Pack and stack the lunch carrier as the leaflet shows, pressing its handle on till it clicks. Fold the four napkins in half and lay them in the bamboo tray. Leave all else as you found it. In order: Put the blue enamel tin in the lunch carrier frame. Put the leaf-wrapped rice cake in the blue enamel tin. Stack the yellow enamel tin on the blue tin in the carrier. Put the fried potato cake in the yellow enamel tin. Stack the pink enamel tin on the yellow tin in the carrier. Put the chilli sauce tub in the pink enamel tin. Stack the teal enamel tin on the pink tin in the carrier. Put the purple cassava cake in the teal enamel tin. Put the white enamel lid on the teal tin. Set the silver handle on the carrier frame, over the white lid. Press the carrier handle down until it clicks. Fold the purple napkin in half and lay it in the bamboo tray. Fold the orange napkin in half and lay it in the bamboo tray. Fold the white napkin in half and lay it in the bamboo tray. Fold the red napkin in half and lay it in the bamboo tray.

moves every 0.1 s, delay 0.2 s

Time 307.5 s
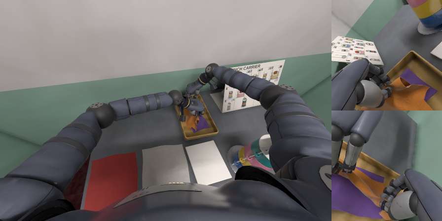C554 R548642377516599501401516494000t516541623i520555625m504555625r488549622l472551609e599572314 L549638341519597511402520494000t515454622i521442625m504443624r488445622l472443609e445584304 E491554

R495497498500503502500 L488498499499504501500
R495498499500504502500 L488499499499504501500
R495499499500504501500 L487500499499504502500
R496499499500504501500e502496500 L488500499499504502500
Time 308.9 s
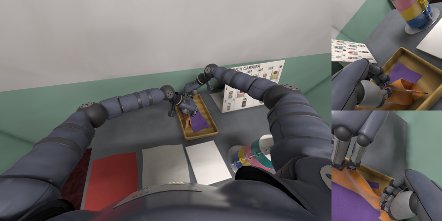C554 R543641375512599499401512504000t516541623i520555625m504555625r488549622l472551609e601571313 L538638340515599506401515504000t515454622i521442625m504443624r488445622l472443609e438583304 E491554

R504505501500501499500 L504507502501501498500
R505506501500501499500 L505508502501501498500e505504499
R507506501500501498500 L506508501501500498500
R507506501 L507507501501500498500
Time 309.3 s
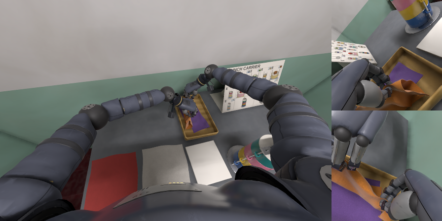C554 R545642376513599499401513505000t516541623i520555625m504555625r488549622l472551609e601571313 L539640341517598507402517506000t515454622i521442625m504443624r488445622l472443609e439585303 E491554

R507506501500500499500 L508507501501500498500
R507506501500500498500 L507507501501499498500
R506506501500499498500 L507507501501499498500
R506506501 L507508501501499498500
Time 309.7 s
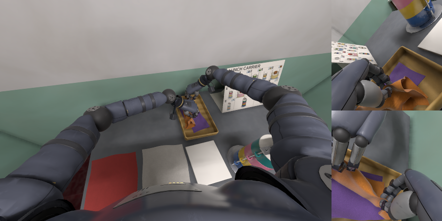C554 R548645376515599499401515506000t516541623i520555625m504555625r488549622l472551609e601572313 L542643342520598509402520506000t515454622i521442625m504443624r488445622l472443609e441587302 E491554

R506506502500499499500 L508507501501499498500
R506506502500499498500 L508507501501499498500
R506507502500499498500 L508507501501499498500
R507507502500499498500 L507507501
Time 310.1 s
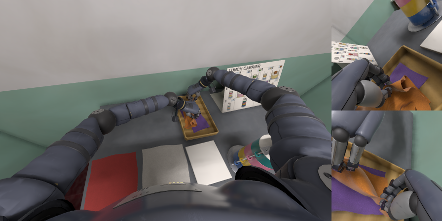C554 R551647377517598499402517504000t516541623i520555625m504555625r488549622l472551609e601573313 L546646342523597510403523504000t515454622i521442625m504443624r488445622l472443609e444590301 E491554

R506506501 L507507500500499499500
R506506501500499499500 L507507500500498499500
R505506501 L507507501
R505506501 L507507501
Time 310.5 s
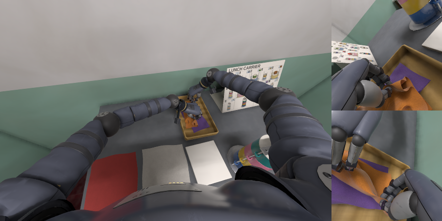C554 R554650378520598499402520503000t516541623i520555625m504555625r488549622l472551609e599574313 L549650342525596511403524503000t515454622i521442625m504443624r488445622l472443609e448592300 E491554

R505506501500499500500 L506507501
R505506501 L506507501500499500500
R505505501 L506506500
R504504501 L504505501
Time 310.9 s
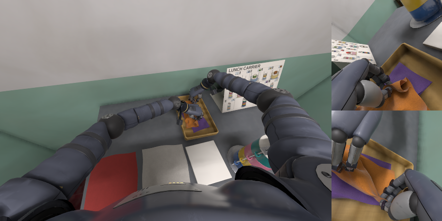C554 R556653378520598499402520502000t516541623i520555625m504555625r488549622l472551609e599575313 L552653343525596511403525502000t515454622i521442625m504443624r488445622l472443609e452594299 E491554

hold
R500501500 L501501500
L500500499
hold
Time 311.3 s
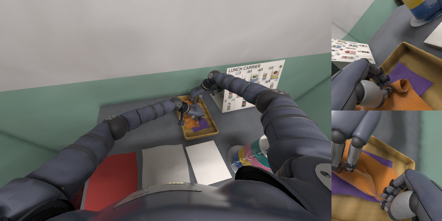C554 R557655379520598499402520502000t516541623i520555625m504555625r488549622l472551609e598576313 L553654343525596511403525501000t515454622i521442625m504443624r488445622l472443609e455595298 E491554

hold
hold
R501502500 L502502500
R502504500i500491497 L503505501
R502505500t500507497i500495498m500499499r500504500l500503500 L503505500t501497498i500505498m500499500r500498500l500498500
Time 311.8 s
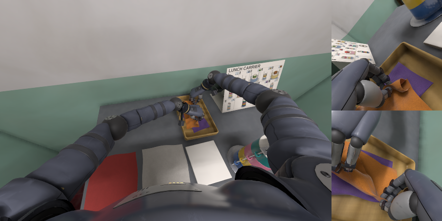C554 R557655379520598499402520502000t516541623i520555625m504555625r488549622l472551609e598576313 L553655343525596511403525501000t515454622i521442625m504443624r488445622l472443609e455595298 E491554

R502505500t499497500i500502499m500504500r500508500l500507500 L503504500t501508502i500499500m500497501r500494500l500494500
R502503500t499491501i500507500m500508500r500509499l501509500 L503502501t500515503i500496501m500495502r500492500l500492500
Rt499489502i501508501m500508501r500509500l500509500 L503501501t500515503i500495501m500496501
R501500501m500505501r500507500l500508500 L503501501
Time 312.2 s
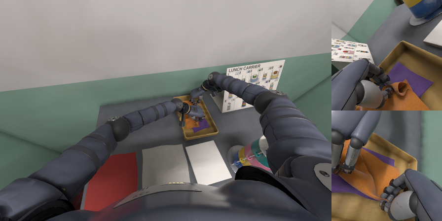C554 R558657379520598499402520502001t516540623i520556624m504557625r488555622l472556609e597577313 L555657343525596511403525502001t515457622i521442625m504441624r488442621l472440609e457596297 E491554

R502500501t500497501i500502500m500501500l500505500 L504501501t500503500m500499500
R502500500 L505500501
R503500500r500501500 L507499500
R504500500 L507500501
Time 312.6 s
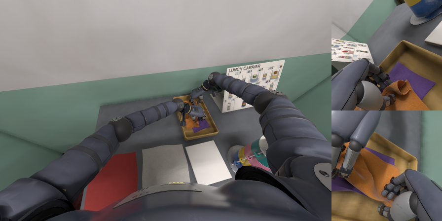C554 R559657379520598499402520502017t515531625i521563625m504563625r488563621l472565609e597578313 L557657344525596511403525502017t515469624i521437626m504438625r488437622l472435609e460596296 E491554

R505499501 L507500501
R504498501 L507499501
R503497501 L507498501
R503494500 L506496501e505493503
